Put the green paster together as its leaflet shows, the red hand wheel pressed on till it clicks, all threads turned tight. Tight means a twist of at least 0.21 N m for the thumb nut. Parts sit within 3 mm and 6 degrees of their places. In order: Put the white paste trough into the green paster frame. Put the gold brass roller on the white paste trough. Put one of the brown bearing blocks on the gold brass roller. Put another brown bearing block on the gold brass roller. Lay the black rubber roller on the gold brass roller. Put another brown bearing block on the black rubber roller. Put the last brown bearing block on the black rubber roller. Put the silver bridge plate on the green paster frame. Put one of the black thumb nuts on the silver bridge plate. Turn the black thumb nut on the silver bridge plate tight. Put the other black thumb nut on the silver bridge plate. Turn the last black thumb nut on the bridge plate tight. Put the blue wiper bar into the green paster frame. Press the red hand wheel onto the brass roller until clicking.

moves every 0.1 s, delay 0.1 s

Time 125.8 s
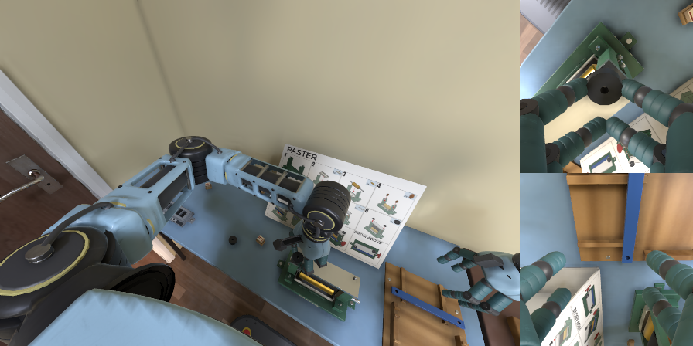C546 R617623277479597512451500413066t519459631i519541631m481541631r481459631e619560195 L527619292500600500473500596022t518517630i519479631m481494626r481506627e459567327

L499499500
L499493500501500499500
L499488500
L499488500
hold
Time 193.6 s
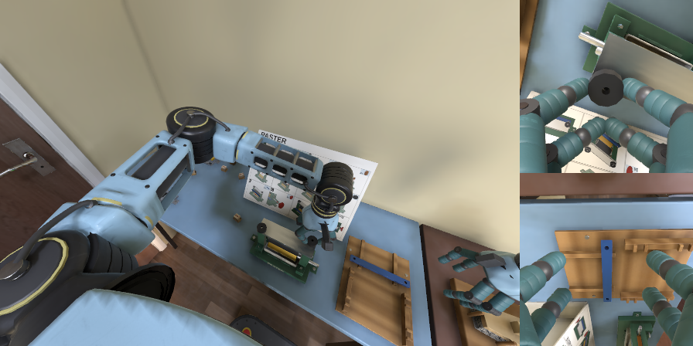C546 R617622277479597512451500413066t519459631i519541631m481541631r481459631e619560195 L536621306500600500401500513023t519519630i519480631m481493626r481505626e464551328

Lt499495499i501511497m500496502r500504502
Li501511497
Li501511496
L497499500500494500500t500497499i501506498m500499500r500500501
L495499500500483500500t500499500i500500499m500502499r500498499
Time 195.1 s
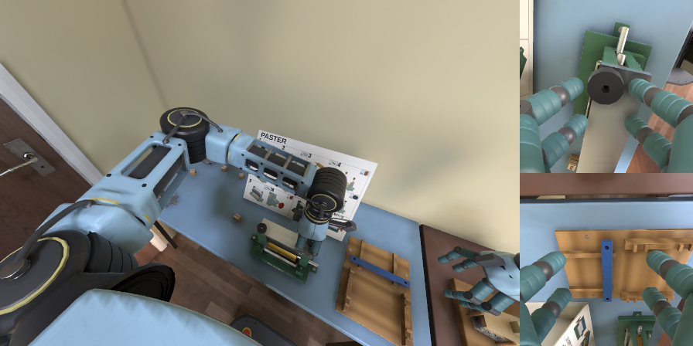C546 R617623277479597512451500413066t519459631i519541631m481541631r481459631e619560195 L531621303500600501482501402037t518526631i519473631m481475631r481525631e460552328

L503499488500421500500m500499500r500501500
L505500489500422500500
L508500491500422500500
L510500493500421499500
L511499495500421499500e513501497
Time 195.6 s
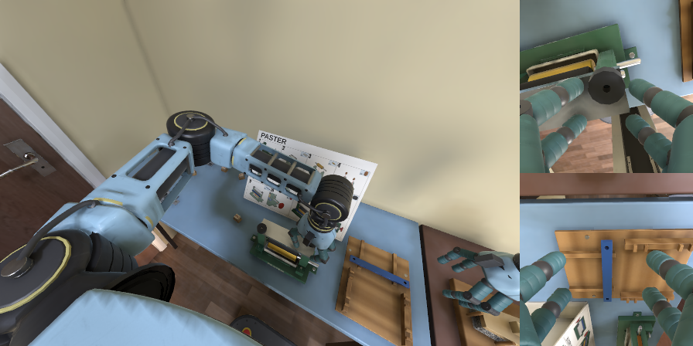C546 R617623277479597512451500413066t519459631i519541631m481541631r481459631e619560195 L532621298500600501579500438037t518526631i519473631m481474631r481526631e463553328

L511499498500421499500
L511499501500421499500
L510499504500421499500
L509500506500421500500
L507500508500422500500
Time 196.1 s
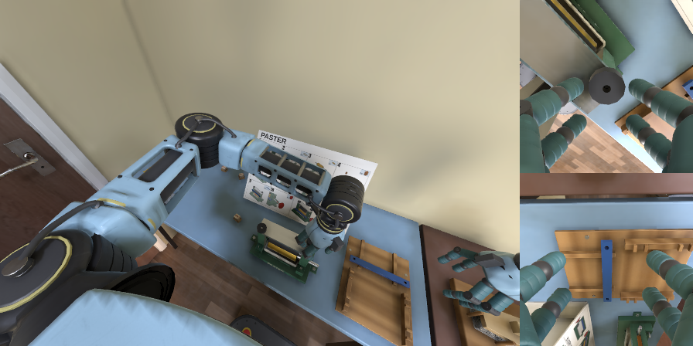C546 R617623277479597512451500413066t519459631i519541631m481541631r481459631e619560195 L537621298500600500591500541037t518526631i519473631m481474631r481526631e467554327

L506500510500422500500
L503499511500421499500
L501499512500421499500
L498499512500421499500
L495500512500421500500
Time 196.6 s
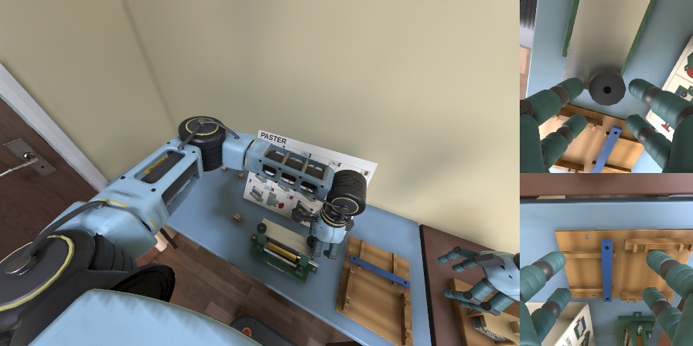C546 R617623277479597512451500413066t519459631i519541631m481541631r481459631e619560195 L540621302500600500507500600037t518526631i519473631m481474631r481526631e468555327

L492500510500422500500e492501502
L492500508500434500500e493498502
L494499505500457500500e496499501
hold
hold
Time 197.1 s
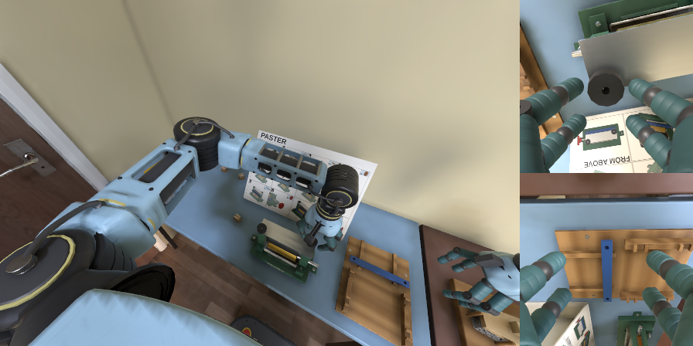C546 R617623277479597512451500413066t519459631i519541631m481541631r481459631e619560195 L538621306500600500422500563037t518526631i519473631m481474631r481526631e465556327

hold
hold
L499500499500505500500t500495500i500506500m500505500r500495500
L500501498500513500500i500510500m500510500
L503501495500534500500t500495500i500505500m500504500r500495500
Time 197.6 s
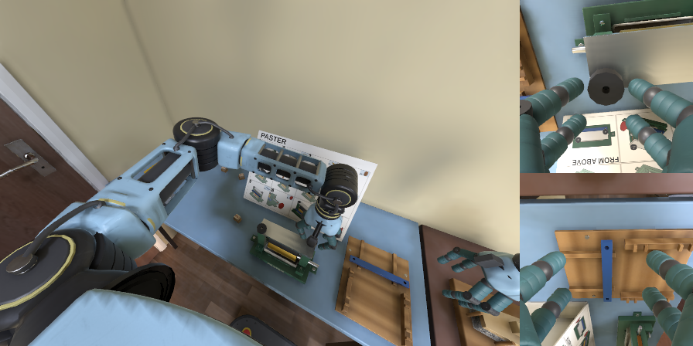C546 R617623277479597512451500413066t519459631i519541631m481541631r481459631e619560195 L538621306500600500419500558035t518525631i519474631m481474631r481526631e465556327

L505500492500554500500t500495500i500505500m500504500r500495500
L505500489500570500500t500495500i500499500m500503500r500495500
L503499488500576500500t500497499i500505499m500504499r500496499
L501500487500579500500t500491497i500514495m500512496r500489496
L498500486500580500500t500486494i500523491m500519492r500482492
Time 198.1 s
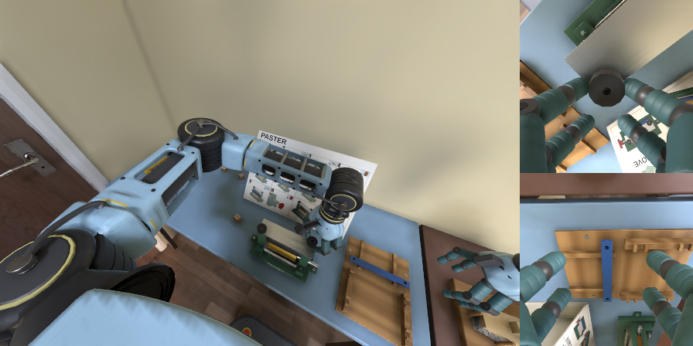C546 R617623277479597512451500413066t519459631i519541631m481541631r481459631e619560195 L540622303500600500475500597026t518520632i519479631m481482631r481518631e468556326

L495499487500581500500t500485494i500523490m500518492r500482492
L493499488500581500500t500483494i500524490m500513494r500487494
L491499489500580500500m500509496r500491496e495494502
L489499491500580500500t500484494e494495502
L487499494500580500500e493495502
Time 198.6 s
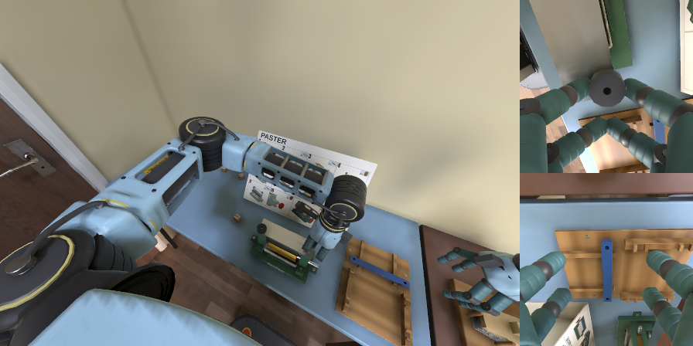C546 R617623277479597512451500413066t519459631i519541631m481541631r481459631e619560194 L538622298500600501575500566022t519519631i519481631m481495626r481506626e468555326

L486499496500581500500e490494503
L486499499500581500500e489495503
L486499502500580501500
L487499504500580501500
L488499507500580501500
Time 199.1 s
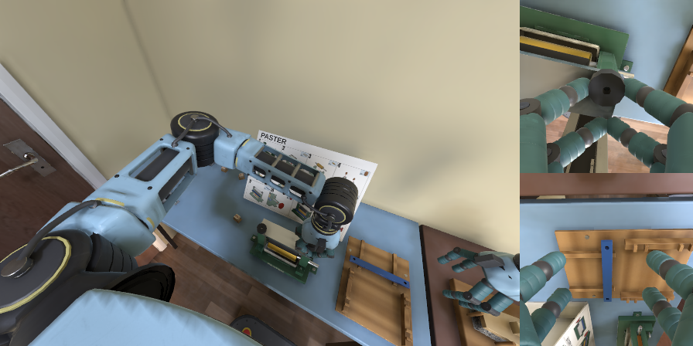C546 R617623277479597512451500413066t519459631i519541631m481541631r481459631e619560194 L534622298501600501593500462022t519519631i519481631m481495626r481506627e464553327

L490499509500581500500
L493499510500581500500
L495499511500581500500
L498499512500580501500
L501499512500580501500
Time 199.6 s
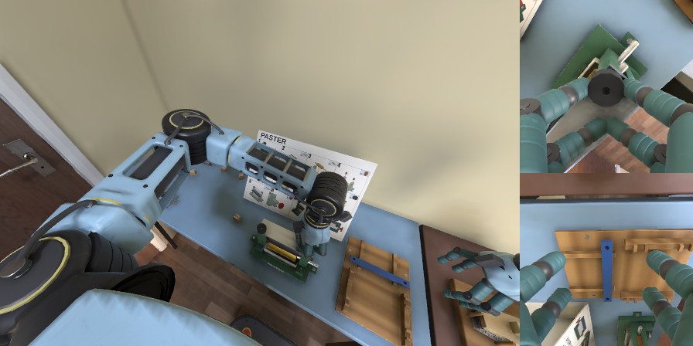C546 R617623277479597512451500413066t519459631i519541631m481541631r481459631e619560194 L531622301501600501508501400022t519519631i519480631m481495626r481506627e460552328

L503499511500580501500
L506499509500581500500e505498499
L508499507500581500500e509497498
L510499505500581500500e510496498
L510499503500577500500
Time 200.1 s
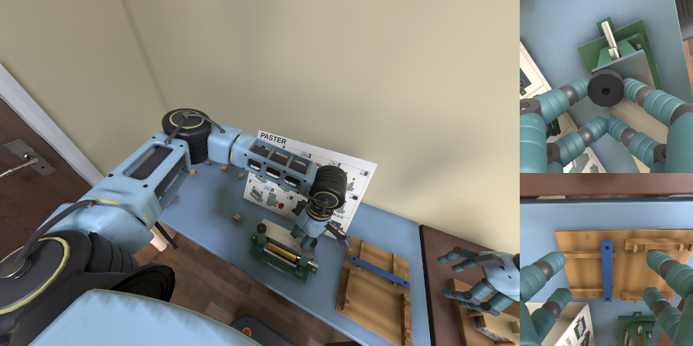C546 R617623277479597512451500413066t519459631i519541631m481541631r481459631e619560194 L533622306500600500415500448022t519519631i519480631m481495626r481506627e461552328

L507499501500556500500
L503499500500532500500
hold
hold
hold
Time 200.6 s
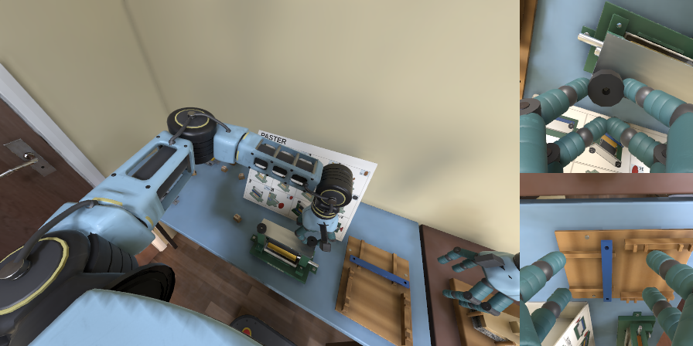C546 R617623277479597512451500413066t519459631i519541631m481541631r481459631e619560195 L536622306500600500401500516022t518519631i519480631m481495626r481506627e464551328

hold
hold
L497499500500489500500t500492498i501513496m500504498r500495498
L495498500500475500500t500501500i500501500m500499500r500499500
L492498500500456500500t500502500i500498500m500498500r500502500
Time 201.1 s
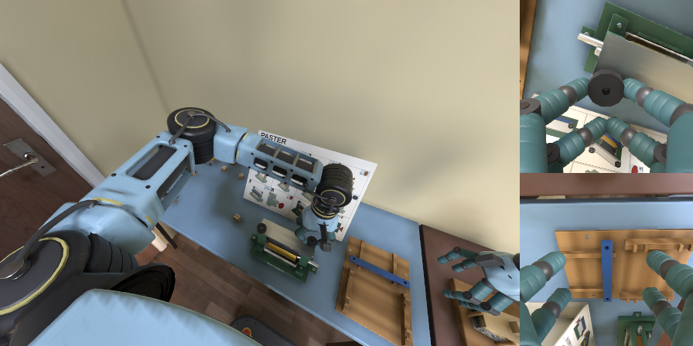C546 R617623277479597512451500413066t519459631i519541631m481541631r481459631e619560195 L536622307500600500401500515023t518519631i519480631m481495626r481507627e464551328

L489499498500441500500t500504500i500496500m500496500r500504500
L488499496500431500500t500507500i500493500m500488502r500512502
L488500493500427500500t500507500i500493499m500485503r500514503
L490500491500425500500t500503500i500497499m500486503r500513503
L492500490500425500500m500490502r500509502
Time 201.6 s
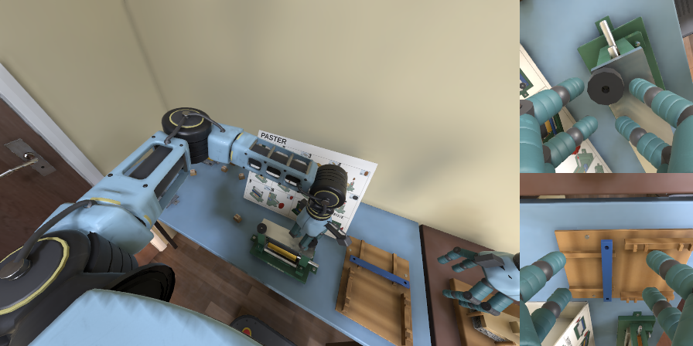C546 R617623277479597512451500413066t519459631i519541631m481541631r481459631e619560195 L532621305500600500425500434038t518527631i519473631m481482629r481518629e461552328

L494499489500424500500i500501500m500494502r500506502e500500500
L496499488500424500500r500504501e501500500
L498499487500424500500m500498501e505500499
L501500488500424500500e506502499
L504500488500424500500e510502498
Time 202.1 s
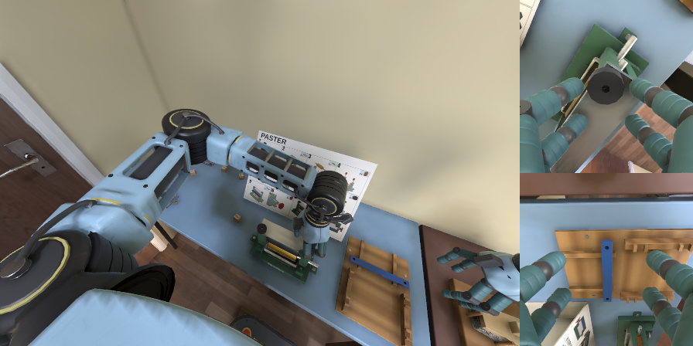C546 R617623277479597512451500413066t519459631i519541631m481541631r481459631e619560195 L531622301500600500519500402037t518527631i519473631m481474631r481526631e461552328

L506500490501424500500e510502498
L508500491501424500500e511502498
L509499494501424500500e511502498
L510499496500424499500
L510499498500424499500
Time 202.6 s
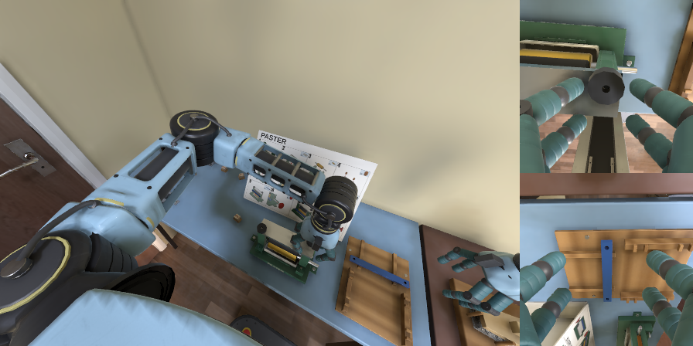C546 R617623277479597512451500413066t519459631i519541631m481541631r481459631e619560195 L534622298499600500594501467037t518527631i519473631m481474631r481526631e465553328

L510500500500425499500
L510500503501425500500
L509500505500424500500
L508499507500424500500
L506499509500424500500
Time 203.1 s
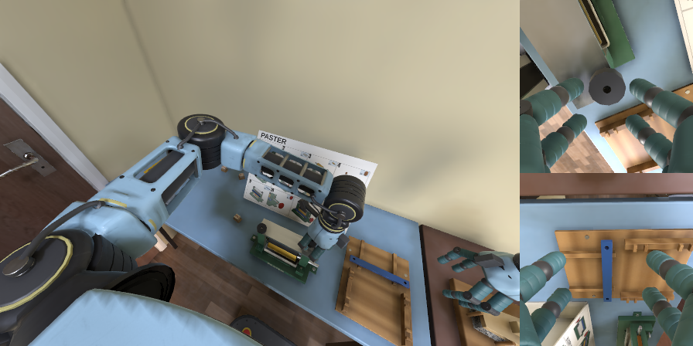C546 R617623277479597512451500413066t519459631i519541631m481541631r481459631e619560195 L538622298500600500576500565037t518527631i519473631m481474631r481526631e468554327

L504499511501424500500
L501500512501424500500e500500500
L499500512501424500500e497498501
L496500511500425500500
L495499510500429499500
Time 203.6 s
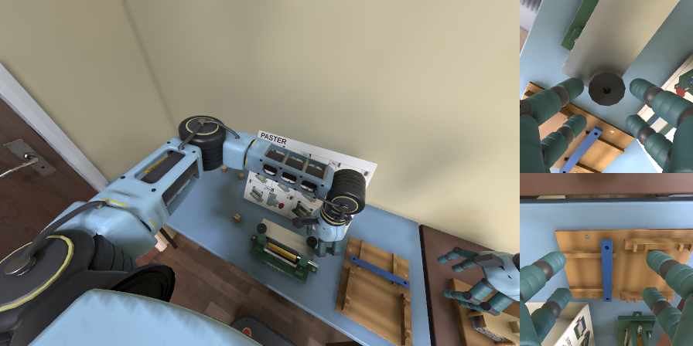C546 R617623277479597512451500413066t519459631i519541631m481541631r481459631e619560195 L540622303500600500482500598037t518527631i519473631m481474631r481526631e468555326

L495499507500448500500
L496499504500470500500
L497500501500487500500
hold
hold
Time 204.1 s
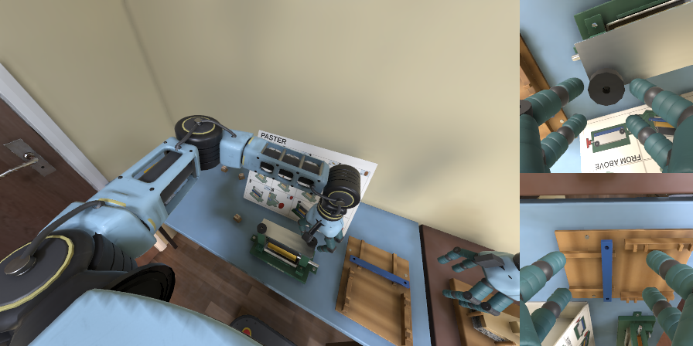C546 R617623277479597512451500413066t519459631i519541631m481541631r481459631e619560195 L539622305500600500432500574037t518527631i519473631m481474631r481526631e466555327

hold
hold
L499499500500502500500t500488500i500512500m500512500r500488500
L500499499501505500500
L501499498501512499500t500491500i500509500m500508500r500492500
L501500496500522499500t500494497i500511496m500510496r500490496
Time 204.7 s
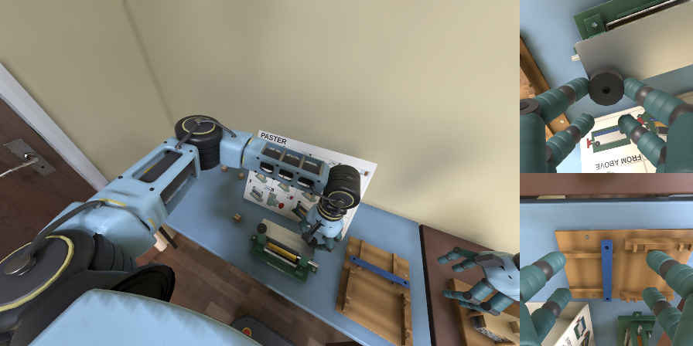C546 R617623277479597512451500413066t519459631i519541631m481541631r481459631e619560195 L539621305500600500434500575025t518520632i519479632m481483631r481517631e466555327

L502500494500540500500t500483492i500526487m500522488r500478488
L503500491500557500500t500474486i500538477m500533478r500467479
L502500489500569500500m500526482r500474483
L500499487500575500500t500473486i500539476m500524484r500476484
L497499487500578500500t500473487r500477485
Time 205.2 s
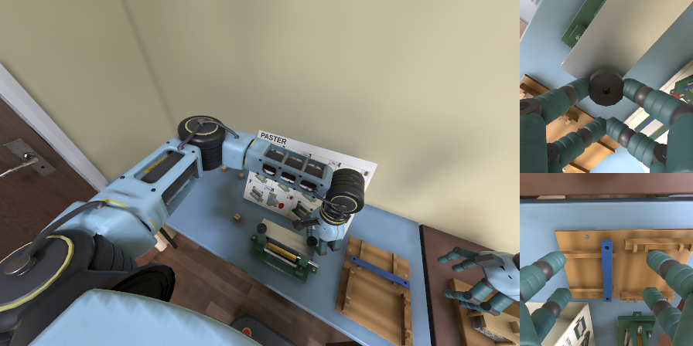C546 R617623277479597512451500413066t519459631i519541631m481541631r481459631e619560195 L540622302500600500493500600021t519518630i519481631m481495626r481505626e468555326

L495499487500578500500
L492499488500578500500
L490499490500578500500
L488499492500578500500e494494502
L487499494500578500500
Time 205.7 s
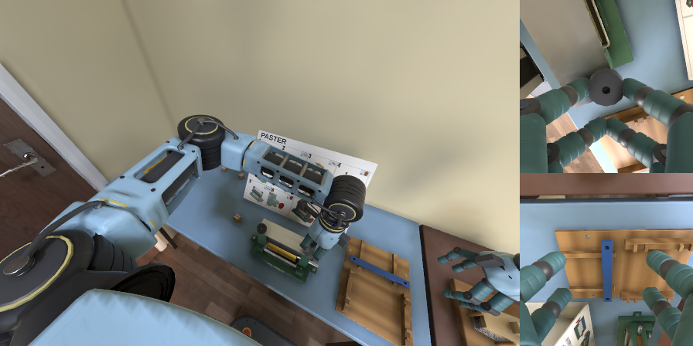C546 R617623277479597512451500413066t519459631i519541631m481541631r481459631e619560194 L538622298500600500584500554021t519518630i519481631m481495626r481505626e468555326

L486499497500578500500
L486499500500578500500
L486499502500578500500
L487499505500578500500
L489499507500578500500
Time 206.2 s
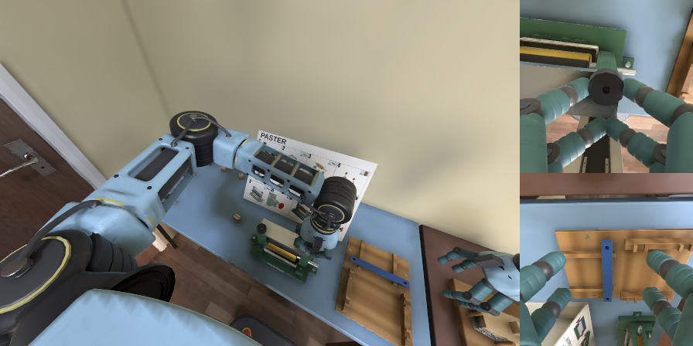C546 R617623277479597512451500413066t519459631i519541631m481541631r481459631e619560195 L534622298500600500592500461021t519518630i519481631m481495626r481505626e464553327

L491499509500576500500
L493499509500567500500
L495499508500556500500
L497499507501547500500e499497500
L498499506500543500500e499496500
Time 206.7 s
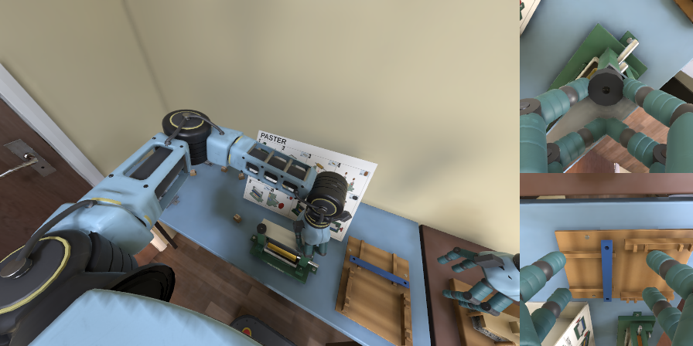C546 R617623277479597512451500413066t519459631i519541631m481541631r481459631e619560195 L531622301500600500519500402021t519518630i519481631m481495626r481505626e461553328

L499499506500541500500
L499499506500540500500
L500499506500540500500
L501499506500541500500
L502499505500541500500
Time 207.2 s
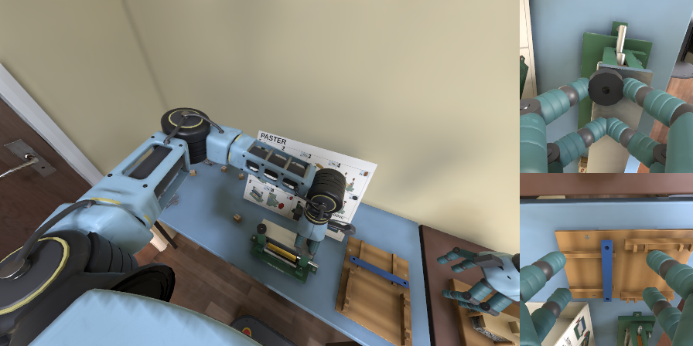C546 R617623277479597512451500413066t519459631i519541631m481541631r481459631e619560195 L531622304500600500463500407021t519518630i519481631m481495626r481505626e460552328

L502499505500541500500
L503499504500541500500
L503499504500539500500
L503499503500533500500t499474487i501540475
L502499502500525500500
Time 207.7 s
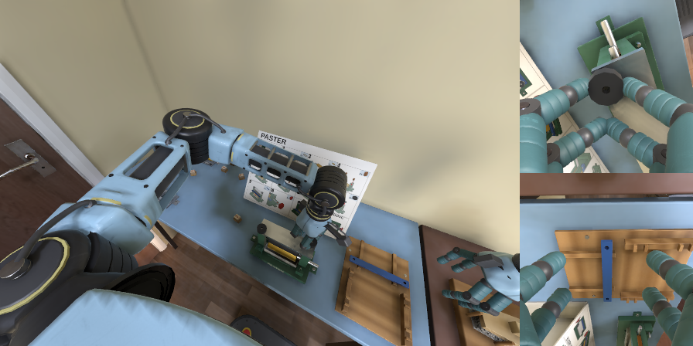C546 R617623277479597512451500413066t519459631i519541631m481541631r481459631e619560195 L533622306500600501417500444022t520518630i519481631m481495626r481505626e461552328

L501499501500519500500
L498500499500497500500i501540475
Li501540475
Li502540475
Li502540475
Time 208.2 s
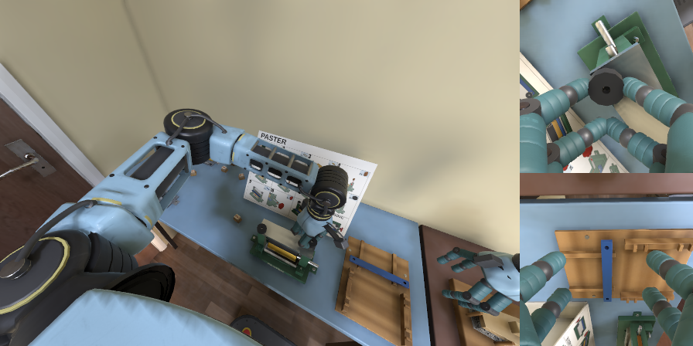C546 R617623277479597512451500413066t519459631i519541631m481541631r481459631e619560195 L533622306500600501412500452021t520518630i519481631m481495626r481505626e462552328

Li502540475
L499499500500501500500i502540475
L499499500500504500500i502540475
L500499501500508500500i502540475
L500499501500510500500i502540475
L500499501500511500500i502540475
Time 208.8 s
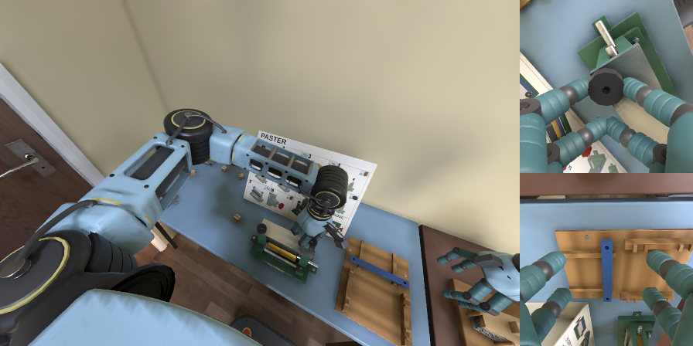C546 R617623277479597512451500413066t519459631i519541631m481541631r481459631e619560195 L533622306500600501412500453022t519518630i519481631m481495626r481505626e462552328

L500499500500512500500i502540475
L499500500500500500500i502540475
Lt498474488i502540475
Li503540475
Li503540475
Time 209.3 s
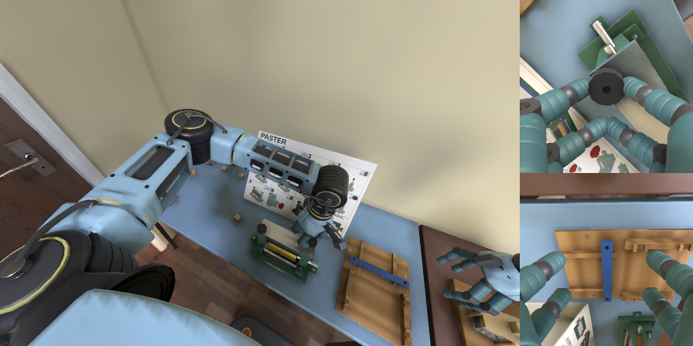C546 R617623277479597512451500413066t519459631i519541631m481541631r481459631e619560195 L534622306500600501409500459022t520519630i519481631m481495626r481505626e462552328

Li503540475
Rt500502500i500499500m500499500r500501500 Lt499475488i502538476m500523485
R499508500t500506500i500495500m500495500r500505500 L499499500t499487496i502520492m500511494r500489494
R499521500 Lt500501500i500499500m500499500r500501500
R499538500t500505500i500495500m500495500r500505500 L499498500t500502500i500498500m500498500r500502500
R499551500t500505500i500495500m500495500r500505500 Lt500504500i500496500m500496500r500504500
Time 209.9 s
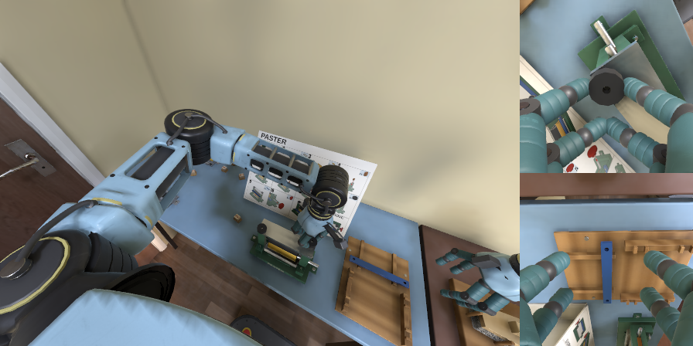C546 R617626277479597512451500413059t519463631i519538631m481538631r481462631e619561195 L534622306500600501409500457024t519520631i519480631m481494626r481506626e462552328

R499553499t500505500i500495500m500495500r500505500 L499491500500500500500t500507500i500493500m500488502r500512502
R499548499t500505500i500495500m500495500r500505500 L499479499500498500500t499508500i500493500m500485504r500515504
R499534498t500505500i500495500m500495500r500505500 L502472499499486499500t499504500i500496500m500485504r500514504
R498519498t500505500i500495500m500495500r500505500 L507471498499470497500t499500500i500499500r500510503
Rt500505500i500495500m500495500r500505500 L513477498498454497500t500498500m500494501r500506501
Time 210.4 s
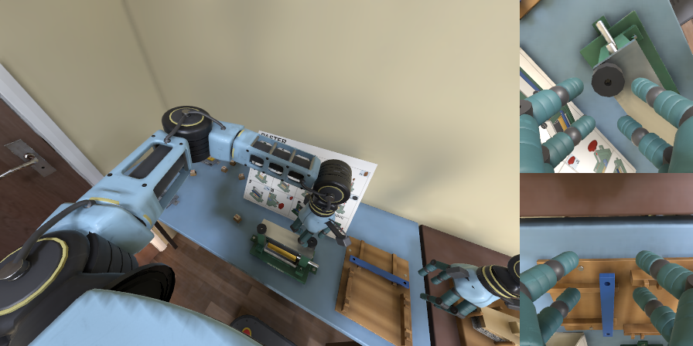C546 R617645277478597512451500413045t519470631i519532631m481532631r481468631e618566199 L534617306500600501411500455040t519529631i519473631m481480630r481520630e461550328

Rt500504500i500495500m500495500r500505500 L516486498496443496500m500496501r500504501
R499500500t500504500i500495500m500495500r500505500 L518492498495438496500
Rt500504500i500495500m500495500r500505500 L518496498494436496500e509500498
Rt500504500i500495500m500495500r500505500 L519497497494435497500m500499500e512499497
Rt500504500i500495500m500495500r500505500 L519498497493435498500e511498497
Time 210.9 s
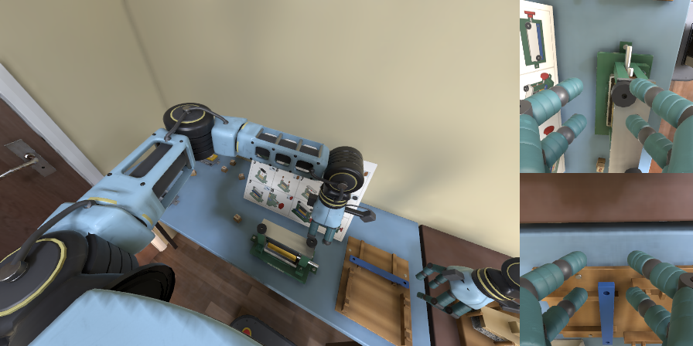C546 R617647277479597512451500413032t519477631i519525631m481525631r481475631e618567199 L540611306505600497464499407038t519527631i519473631m481474631r481526631e464549327

Rt500504500i500495500m500495500r500505500 L519498497492435498500e511500497
Rt500504500i500495500m500495500r500505500 L518498497492435498500
Rt500504500i500495500m500495500r500505500 L518497498491435499500
Rt500504500i500495500m500495500r500505500 L518498498490435499500
Rt500504500i500495500m500495500r500505500 L518499498489435500500
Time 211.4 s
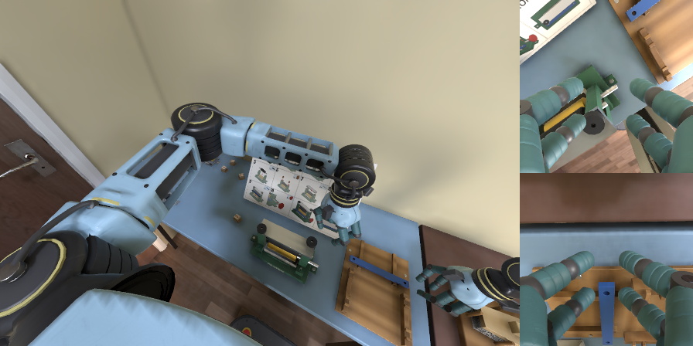C546 R617647277479597512451500413018t519483631i519518631m481518631r481482631e618567199 L549611305511599494550489414038t519527631i519473631m481473631r481526631e468548326

Rt500504500i500495500m500495500r500505500 L518502498488435500500
Rt500504500i500495500m500495500r500505500 L518508498488435501500
Rt500504500i500495500m500495500r500505500 L518515499487435502500
Rt500504500i500495500m500495500r500505500 L518524500487436503500
Rt500504500i500495500m500495500r500505500 L518534502487436503500
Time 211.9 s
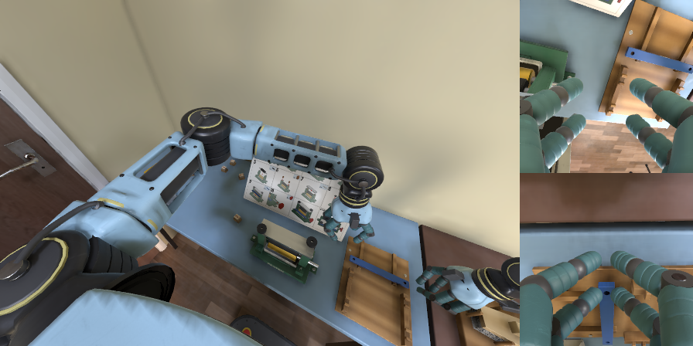C546 R617647277479597512451500413005t519489631i519511631m481511631r481489631e618567199 L556613304517598490598482488038t519527631i519473631m481473631r481526631e472551325

Rt500504500i500495500m500495500r500505500 L517544502487436504500
Rt500504500m500496500r500504500 L517552503486436505500
Rt500503498i500494497m500494497r500506497 L515556503488443504500
Rt500504498i500493497m500493497r500507497 L512557502490454504500
L507552502494468502500
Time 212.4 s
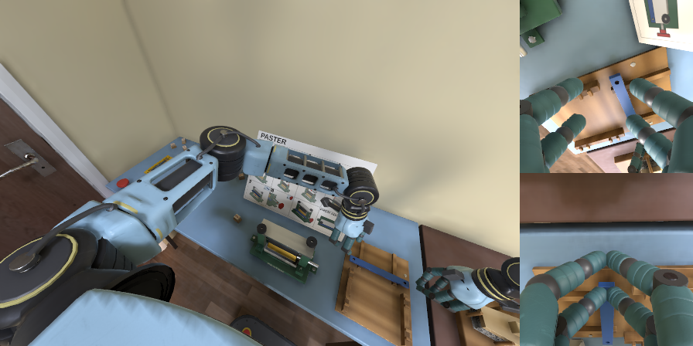C546 R617647277479597512451500413000t519493631i519507632m481507632r481493632e618567199 L564627305520597488577492564038t519527631i519473631m481473631r481526631e479560322

Rt500504499 L503544500496482501500
L500531500499491500500
hold
Rt500503499r500506498
Ri500494498m500494498r500505498
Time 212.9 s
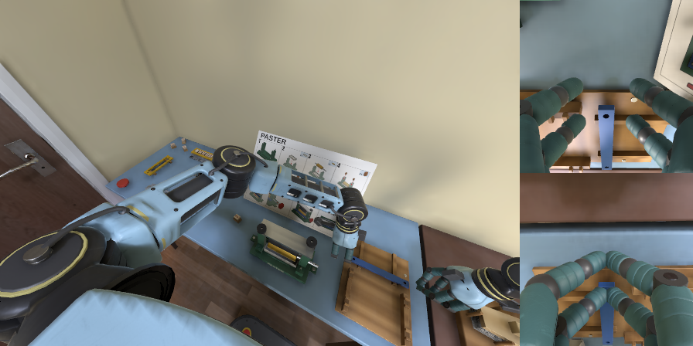C546 R617647277479597512451500413000t519494631i519506631m481506631r481494631e618567199 L566646305521597488549500587038t519527631i519473631m481473631r481526631e482569318

Ri500495498
hold
Rm500495497
Rt500502498
R498498500
R497498501t500502499
Rm500495498
Rr500504498
hold
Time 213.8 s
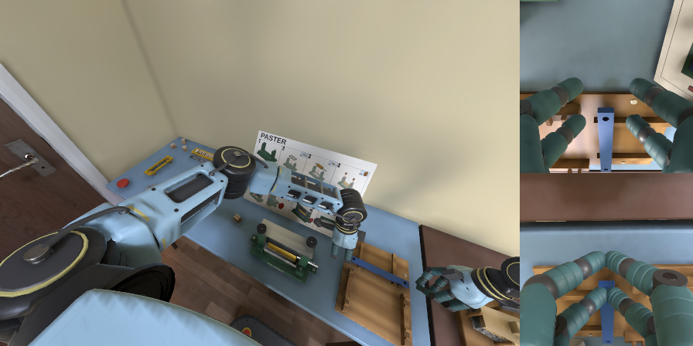C546 R617646277479597512451500413000t519493631i519506631m481506631r481494631e618567199 L566647305521597488549500587038t519527631i519473631m481473631r481526631e482569318

hold
R499501499499499500500 L498501499t500495500i500505500m500505500r500494500
R500503499i500496498m500496498r500504498 L497503499
R500505499 L497506499t500495500i500505500m500505500
R500507499 L498507499t500495500i500505500m500505500r500494500
R499508499 L498508499t500496500i500505500m500505500r500494500
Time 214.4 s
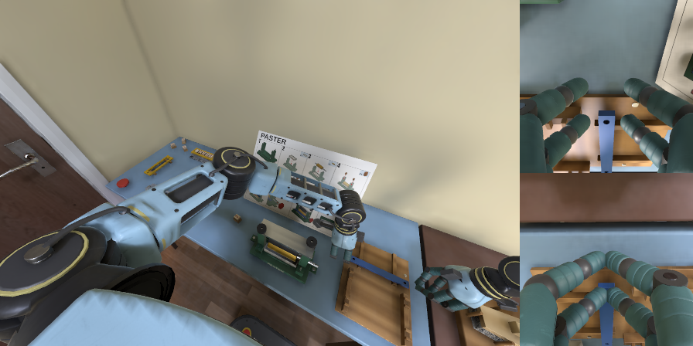C546 R617648277479597511452499412000t519493631i519506631m481507631r481494631e618567200 L566648305521597488549500587028t519522631i519478631m481478631r481521631e482569318

R499509499t500502499 L499508499t500496500i500505500m500505500r500494500
R499508499 L499509500t500496500i500505500m500505500r500494500
R499508499 L499508500t500496500i500505500m500505500r500494500
R499507499i500496498 L498507500t500496500i500505500m500505500r500494500
R498506500 L498506499t500496500i500505500m500505500r500494500
